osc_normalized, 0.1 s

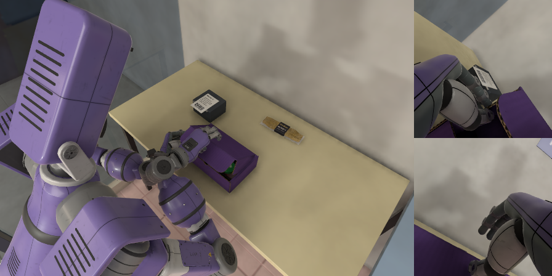R 469 -7 205, 67 5 -74, 74 0 67, 43, tips 15 18 124, 21 76 125, 4 76 125, -12 77 121. L 486 118 114, 94 -32 -10, -32 -95 3, 1, tips 16 -37 124, 21 -53 125, 4 -52 125, -12 -50 121. Base. Camera 102 -414 893, 42 47 -77, 73 -68 -2

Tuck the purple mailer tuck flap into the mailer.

[0.005, 0.007, -0.025, 0.000, 0.000, 0.000, 0.10, 0.000, 0.000, 0.000, 0.000, 0.000, 0.000, 0.000, 0.000, 0.000, 0.000, 0.000, 0.000, 0.000, 0.000, 0.000, 0.000, 0.000, 0.000, 0.99, 0.000, 0.019, 0.006, 0.002, -0.017, 0.001, -0.001, -0.013, 0.006, -0.001, -0.012, 0.002, 0.000, 0.000, 0.000]
